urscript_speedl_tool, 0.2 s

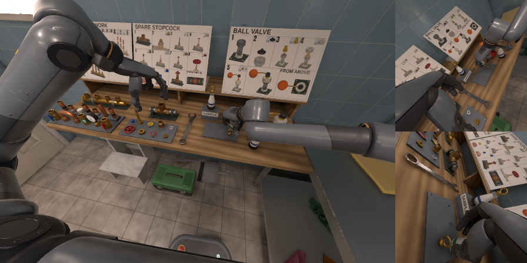R 161 445 463, 24 94 25, -61 -6 79, 27, tips 17 25 124, 25 69 124, 6 69 124, -13 40 67. L -145 234 356, 0 100 -1, -66 0 -75, 75, tips 17 -1 123, 28 -92 125, 6 -92 125, -13 -40 67. Camera 516, 0 73 69, 100 0 0

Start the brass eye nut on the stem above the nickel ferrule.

speedl(in_tool([0.033, -0.006, 0.093, 0.00, 0.00, 0.00]), a=5) # right
rq_move(182) # right
set_thumb([0.000, 0.000, 0.000]) # right
set_index([0.000, 0.000, 0.000]) # right
set_middle([0.000, 0.000, 0.000]) # right
set_ring([0.000, 0.000, 0.000]) # right
speedl(in_tool([0.000, 0.000, 0.000, 0.00, 0.00, 0.00]), a=5) # left
rq_move(55) # left
set_thumb([0.000, 0.000, 0.000]) # left
set_index([0.000, 0.000, 0.000]) # left
set_middle([0.000, 0.000, 0.000]) # left
set_ring([0.000, 0.000, 0.000]) # left
